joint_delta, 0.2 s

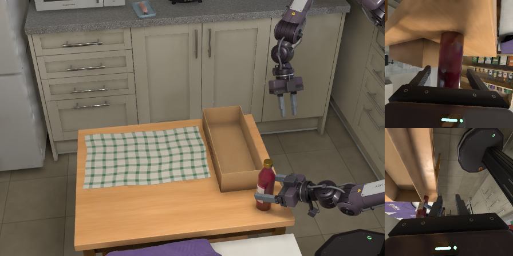R joints -48 118 16 119 -28 21 46, 387 -226 179, 0 49 -87, -100 -4 -2, 32. L joints 57 34 -117 82 33 -6 70, 561 14 85, 67 -67 -31, 71 71 0, 90. Torso joints 869. Base. Camera 1101 1142 1265, -20 -77 -61, -97 26 0

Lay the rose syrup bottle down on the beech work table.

L500500500501500500500460
